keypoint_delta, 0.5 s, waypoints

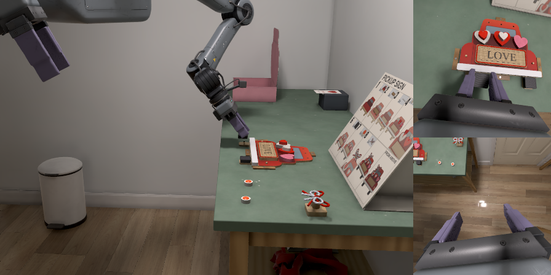R -249 95 686, 43 90 6, 16 -1 -99, 94. L 126 398 1345, 60 80 -9, -14 0 -99, 33. Camera 456, 0 30 95, 100 0 0

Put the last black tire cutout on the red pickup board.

R500500500 L506520520505499521496499500
